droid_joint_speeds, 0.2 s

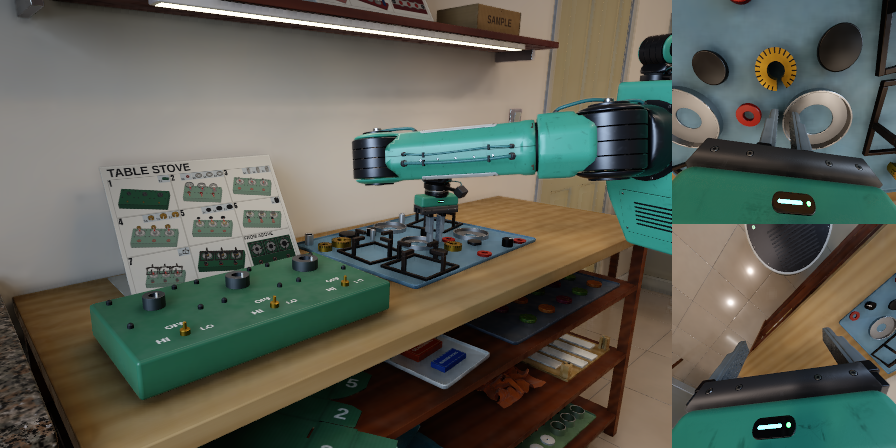R joints 116 53 -80 135 -57 100 -77, 341 -198 295, 0 0 -100, 28 96 0, 110. L joints 81 49 -91 103 82 -83 53, 577 252 19, 0 0 -100, 2 100 0, 18. Torso joints 573. Base. Camera -522 961 381, 91 -35 -24, -36 -93 0

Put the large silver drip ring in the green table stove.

[0.00, 0.00, 0.00, 0.00, 0.00, 0.00, 0.00, 0.00, 0.00, 0.00, 0.00, -0.01, 0.01, 0.00, -0.01, 1.00, 0.000, 0.000, 0.000, 0.00]
